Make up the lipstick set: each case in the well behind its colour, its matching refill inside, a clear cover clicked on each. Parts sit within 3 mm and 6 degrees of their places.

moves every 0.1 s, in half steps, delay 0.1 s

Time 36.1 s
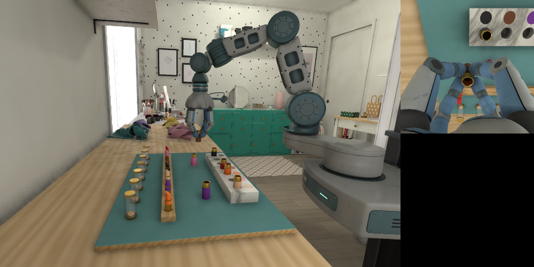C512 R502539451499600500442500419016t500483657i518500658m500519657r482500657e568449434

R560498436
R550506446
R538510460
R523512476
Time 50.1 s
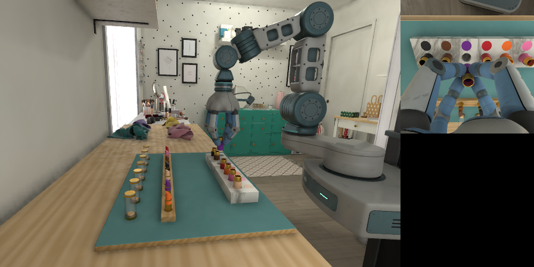C512 R519540423500600500442499419016t500484657i517500657m500520658r482500657e586446427

hold
R500500500
hold
R500508502
R502524502496500501500
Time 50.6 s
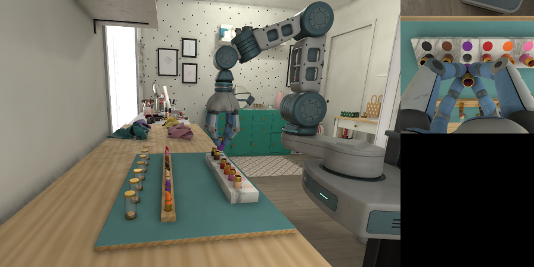C512 R519540423500600500442500419016t500484657i517500657m500520658r482500657e585446427

R502542502
R502554502
R500552500
R500540500
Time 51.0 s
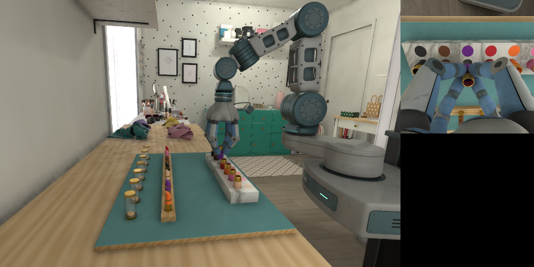C512 R519551424499600498442498419016t500484657i517500657m500520658r482500657e581446427

R502528500
R500524500
R500520500
R500510500
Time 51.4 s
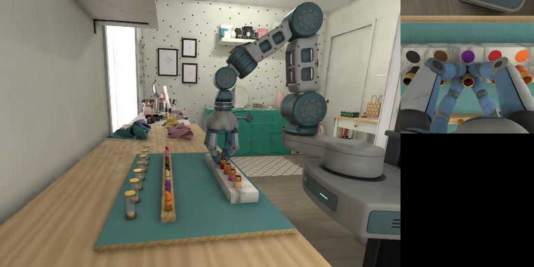C512 R520556424499600498442498419016t500484657i517500657m500520658r482500656e577447427

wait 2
R500502500t500505498i493500497m500491496r507500497
R500500500t500500501i499500500m500501500r499500500
Rt500498500i502500500m500502500r498500500
Rt500496500i504500500m500504500r496500500
Rt500489499i510500499m500509499r490500500
